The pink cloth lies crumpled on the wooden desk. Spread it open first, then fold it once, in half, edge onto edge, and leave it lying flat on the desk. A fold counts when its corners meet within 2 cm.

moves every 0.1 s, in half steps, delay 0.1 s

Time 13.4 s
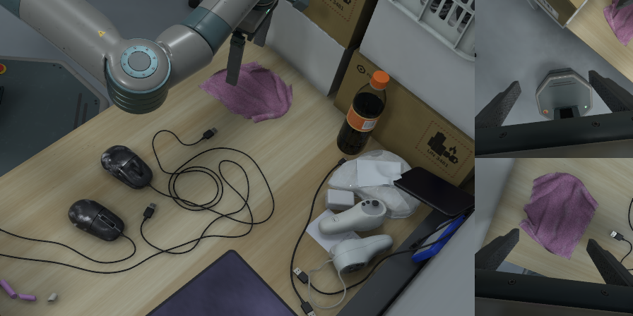C555 R534744483500600500461500408127e480690418 L506700550500600500502500400128e491647632

R530460473498412499500
R521470481498436499500
R512482489500462500500
hold
hold
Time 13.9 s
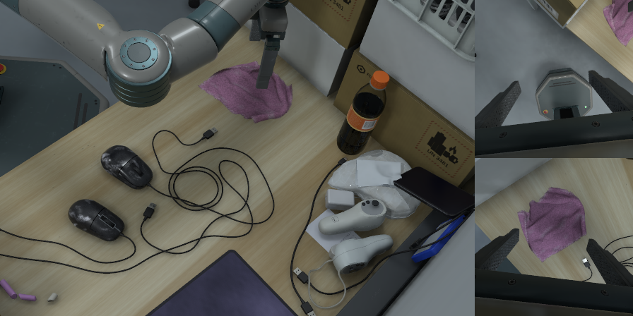C555 R539738478500600500510500401127e480685418 L506700550500600500502500400128e491647632

R499496502
hold
R501502506500496500460
R512528523503478497460
R528556541507458495460
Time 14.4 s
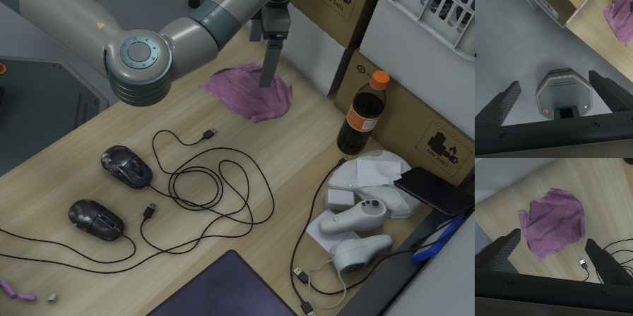C555 R539738478500600500514500401106e480685418 L505700550500600500502500400128e491647632

R538580558508442494460
R543590561508436494460e521540546
R533596551505448494460
R522594534504466495500
R509580518
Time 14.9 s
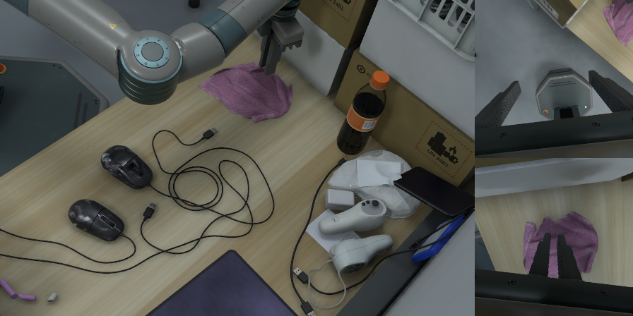C555 R546754487502600505547504412012e483691424 L506700550500600500502500400128e491647632

R502558507
R500534503
R499516504501500498519
R494506508498500499500
R489500517497498497535
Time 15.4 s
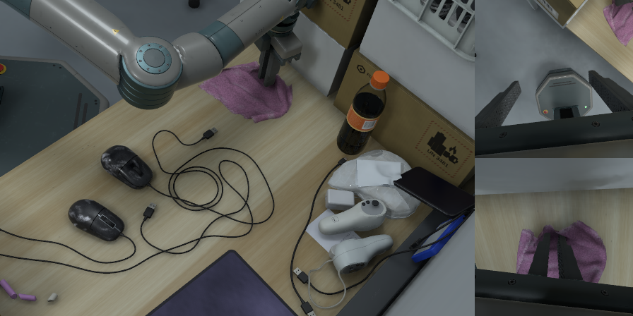C555 R547763489502600506551504414029e483697427 L505700550500600500502500400128e491647632

R485500521
R482500524497498497519
R481500526497498497500
R481500526498498499518
R481498526498498499500
